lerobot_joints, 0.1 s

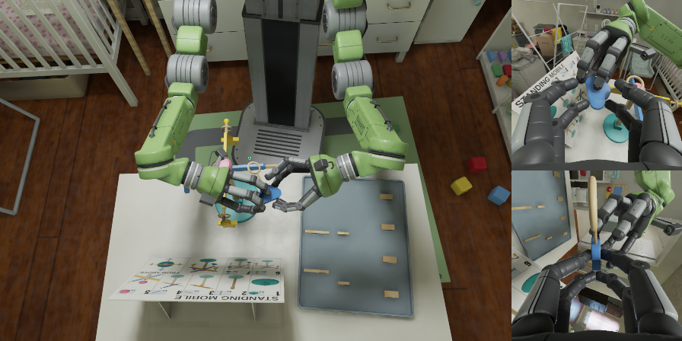R joints -5 38 25 48 103 -108 -42, 667 89 373, 7 94 -34, -14 34 93, 6, tips 18 -11 146, 18 10 146, -18 3 143, -18 -7 143. L joints 17 12 46 61 109 -114 71, 640 119 375, 38 -87 -31, -91 -41 5, 52, tips 19 33 147, 18 -35 147, -18 -19 146, -18 21 147. Torso joints 786. Base. Camera 940 186 1201, -38 -14 -91, -20 98 -7
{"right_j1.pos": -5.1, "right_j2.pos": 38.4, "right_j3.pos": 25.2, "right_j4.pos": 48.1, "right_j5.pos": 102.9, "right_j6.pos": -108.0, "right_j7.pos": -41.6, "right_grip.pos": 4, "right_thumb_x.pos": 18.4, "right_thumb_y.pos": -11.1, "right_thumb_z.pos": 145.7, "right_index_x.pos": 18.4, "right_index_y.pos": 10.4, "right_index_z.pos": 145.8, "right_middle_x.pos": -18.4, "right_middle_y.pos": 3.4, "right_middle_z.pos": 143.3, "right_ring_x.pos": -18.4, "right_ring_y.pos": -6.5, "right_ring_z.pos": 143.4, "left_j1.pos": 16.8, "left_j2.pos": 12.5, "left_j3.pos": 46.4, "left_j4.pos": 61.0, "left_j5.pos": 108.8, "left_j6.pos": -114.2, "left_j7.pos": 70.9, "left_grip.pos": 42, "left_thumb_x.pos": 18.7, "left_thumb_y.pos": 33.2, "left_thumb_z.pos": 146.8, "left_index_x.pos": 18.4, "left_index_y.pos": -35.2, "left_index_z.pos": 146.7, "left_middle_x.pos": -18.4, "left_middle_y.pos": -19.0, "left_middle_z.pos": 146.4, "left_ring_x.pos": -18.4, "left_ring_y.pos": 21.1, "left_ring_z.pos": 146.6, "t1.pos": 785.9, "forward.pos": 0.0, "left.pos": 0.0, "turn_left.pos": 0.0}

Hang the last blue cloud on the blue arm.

{"right_j1.pos": -5.1, "right_j2.pos": 38.4, "right_j3.pos": 25.2, "right_j4.pos": 48.1, "right_j5.pos": 103.0, "right_j6.pos": -108.1, "right_j7.pos": -41.5, "right_grip.pos": 0, "right_thumb_x.pos": 18.5, "right_thumb_y.pos": 10.9, "right_thumb_z.pos": 133.8, "right_index_x.pos": 18.4, "right_index_y.pos": -21.6, "right_index_z.pos": 126.8, "right_middle_x.pos": -18.4, "right_middle_y.pos": -21.6, "right_middle_z.pos": 127.3, "right_ring_x.pos": -18.4, "right_ring_y.pos": 17.5, "right_ring_z.pos": 128.5, "left_j1.pos": 17.5, "left_j2.pos": 12.4, "left_j3.pos": 46.8, "left_j4.pos": 60.9, "left_j5.pos": 109.6, "left_j6.pos": -115.2, "left_j7.pos": 71.3, "left_grip.pos": 36, "left_thumb_x.pos": 18.7, "left_thumb_y.pos": 30.7, "left_thumb_z.pos": 146.8, "left_index_x.pos": 18.4, "left_index_y.pos": -32.2, "left_index_z.pos": 146.7, "left_middle_x.pos": -18.4, "left_middle_y.pos": -19.2, "left_middle_z.pos": 146.5, "left_ring_x.pos": -18.4, "left_ring_y.pos": 20.4, "left_ring_z.pos": 146.3, "t1.pos": 786.0, "forward.pos": -0.1, "left.pos": 0.1, "turn_left.pos": 0.0}
